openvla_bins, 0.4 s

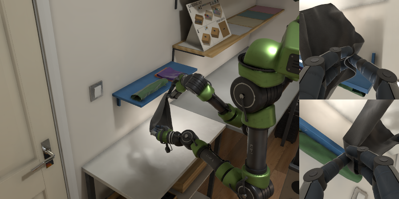R 101 -28 1492, -47 44 76, -6 85 -52, 0, tips 0 -5 146, 12 4 147, -12 5 148. L 37 150 1489, -33 -17 93, -94 13 -31, 0, tips 0 7 146, 12 -3 147, -12 -4 148. Camera 1093, 1 -87 -50

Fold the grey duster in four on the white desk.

139 126 136 126 122 129 0 128 128 128 128 128 128 128 128 128 131 123 131 120 146 135 0 128 128 128 128 128 128 128 128 128
